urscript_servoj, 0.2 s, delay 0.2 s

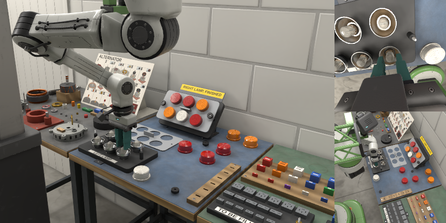R joints -108 90 128 114 -72 -56 -12, 498 283 77, 0 0 -100, 2 -100 0, 27. Torso joints 519. Base. Camera -261 -526 613, 73 58 -35, 63 -78 2
servoj([-1.8901, 1.5663, 2.2332, 1.9836, -1.2620, -0.9719, -0.2059])
rq_move(182)
set_torso([0.519])
set_base([0.000, 0.000, 0.0000])

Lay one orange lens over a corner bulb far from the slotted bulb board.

servoj([-1.7396, 1.5570, 2.1476, 2.0137, -1.2837, -1.0634, -0.3482])
rq_move(74)
set_base([0.000, 0.000, -0.0002])
